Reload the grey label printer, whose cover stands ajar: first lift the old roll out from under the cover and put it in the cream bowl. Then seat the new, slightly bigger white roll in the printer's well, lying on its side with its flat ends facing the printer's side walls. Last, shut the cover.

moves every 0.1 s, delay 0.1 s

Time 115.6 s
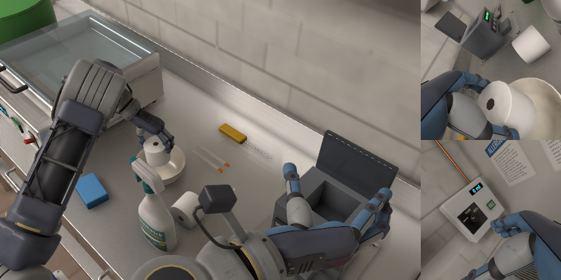C545 R534587319537504593593505463080t513490603i518589604m503590605r489590602e428592237 L462703448513599496406514530063t512498605i520422605m505423605r491464547e447616396

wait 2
L500500499
hold
R500502501499500500500r500497500 L500501499
R503505508496500499500t500510503i500494502m500497501 L500509500
R506510516491500497500t500502501i500498501m500497500 L501518500
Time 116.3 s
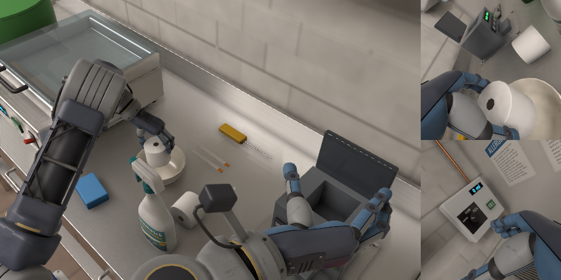C545 R535588320537507593593503463080t513491604i518588605m503589605r490587602e429591237 L462704448513599496406514530063t512498605i520422605m505423605r491464547e447616397

R509515524487500495500t500516503i500491502m500494500 L502524501
R511519530484500494500t500497499i500501499m500499499 L502524501e505517508
R511522535482499494500t500496499m500501500 L501523501
R511523536482498494500 L501519500
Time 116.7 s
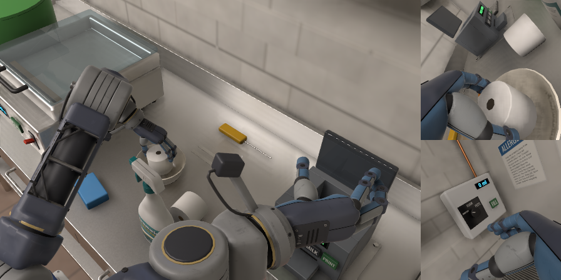C545 R539596333537525589593488465076t512495605i518582606m503586605r490587602e441584242 L463714449513599495406514530063t512498605i520422605m505423605r491464547e449623400

R510525538483496494500 L500514500
R509527540483495493500 L500511499t500476499i499512501m500511499
R507529541484493493500 L500506499t500492501i500504501m500504500
R505531542485491493500 Lt500501500i500499500m500499500
